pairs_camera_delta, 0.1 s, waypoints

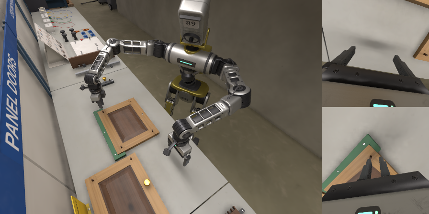R -389 -13 1029, -1 69 73, -5 -73 68, 22. L 80 226 763, -1 68 73, -54 -62 57, 110. Base. Camera 825, 1 -68 -73

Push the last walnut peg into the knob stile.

R: position x=+0 y=-25 z=+17 rotation rx=+0.4 ry=-0.1 rz=+0.1 | L: position x=+0 y=-1 z=+0 rotation rx=-0.2 ry=+0.3 rz=+0.3 | base forward=+0 left=+0 turn_left=+0.0
